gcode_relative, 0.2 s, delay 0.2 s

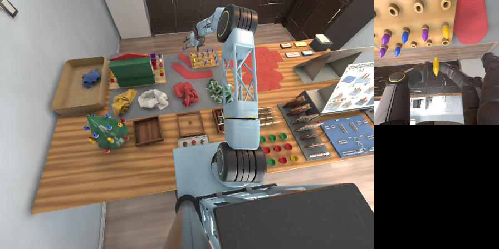R 1086 -49 901, 59 -3 -80, 14 99 7, 9, tips 0 -19 175, 30 102 173, 0 14 178, -30 99 174. Base. Camera 1 193 1654, 43 -7 -90, -15 -99 0

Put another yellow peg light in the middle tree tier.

G91 G1 X-22.9 Y19.1 Z14.6 A0.0 B0.3 C-8.2 S0.0
M100 (index) 0.0 -0.9 0.4
